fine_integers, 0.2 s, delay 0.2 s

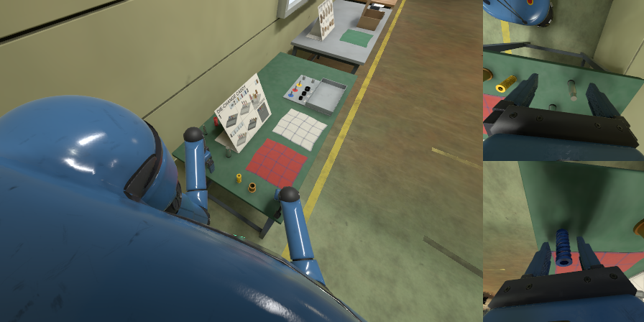R 467 40 34, 33 8 -94, -26 97 0, 51. L 359 448 130, 0 0 -100, 0 100 0, 94. Base. Camera 88 39 883, 45 30 -84, 55 -83 0
46737,3993,3404,-3689,27726,577,5123,35948,44836,12956,0,-31413,1,9400,0,0,0

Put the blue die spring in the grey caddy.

46765,4007,3430,-3690,27720,584,594,35952,44833,12958,0,-31414,0,9400,0,0,0
